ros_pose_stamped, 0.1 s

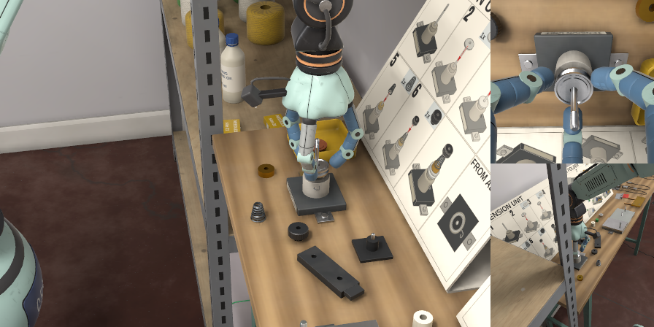R 458 -44 64, 1 0 -100, 50 86 1, 36, tips 0 -26 147, 23 13 146, -22 13 146. Camera 222 -965 703, 12 82 -56, 99 -16 -3
pose: {position: {x: 0.4578, y: -0.0444, z: 0.0643}, orientation: {x: 0.261, y: 0.965, z: 0.002, w: 0.003}}
gripper: {position: 0.0361}
thumb: {thumb_x: 0.0000, thumb_y: -0.0259, thumb_z: 0.1467}
index: {index_x: 0.0226, index_y: 0.0135, index_z: 0.1462}
middle: {middle_x: -0.0222, middle_y: 0.0134, middle_z: 0.1462}

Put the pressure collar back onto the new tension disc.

pose: {position: {x: 0.4575, y: -0.0438, z: 0.0915}, orientation: {x: 0.261, y: 0.965, z: 0.002, w: 0.004}}
gripper: {position: 0.0366}
index: {index_x: 0.0222, index_y: 0.0134, index_z: 0.1462}
middle: {middle_x: -0.0232, middle_y: 0.0134, middle_z: 0.1462}
